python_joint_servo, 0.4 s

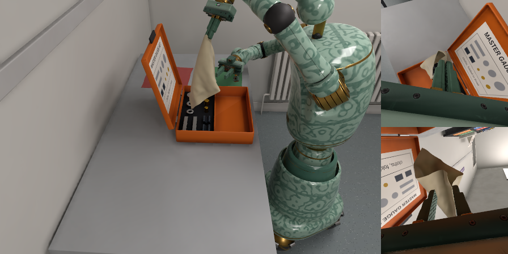R joints 51 49 -50 131 -122 20 -6, 474 -26 209, 40 92 0, -92 40 0, 31. L joints 154 -1 -108 68 -133 146 49, 528 73 430, 37 53 -76, 81 -58 -1, 2. Torso joints 224. Base. Camera 473 1160 861, 10 -78 -62, -99 -10 -2
right.servo_j([0.887, 0.849, -0.872, 2.285, -2.127, 0.347, -0.097])
right.gripper.move(0.031)
left.servo_j([2.694, -0.018, -1.893, 1.186, -2.325, 2.550, 0.853])
left.gripper.move(0.002)
torso.move(0.224)
base.move(0.000, 0.000, 0.000)

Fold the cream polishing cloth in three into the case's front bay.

right.servo_j([0.827, 0.689, -0.808, 2.276, -2.390, 0.505, -0.013])
left.gripper.move(0.000)
